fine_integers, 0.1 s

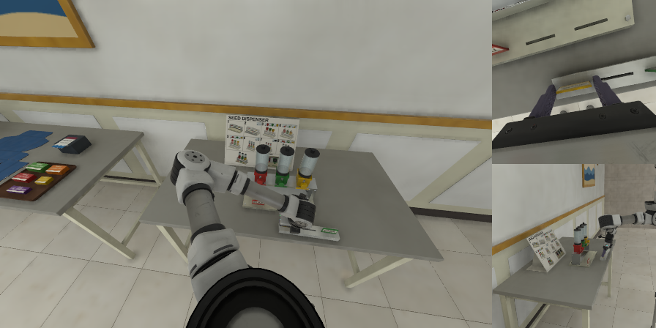R 603 -140 45, 30 -2 -95, -3 -100 1, 70. Base. Head 7 44. Camera 252 10 719, 72 9 -69, 12 -99 0
60333,-13953,4479,30946,-489,4732,6989,0,0,0,1200,7604

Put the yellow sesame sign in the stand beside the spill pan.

60318,-13959,4506,31034,-509,4727,5089,0,-23,0,1210,7604
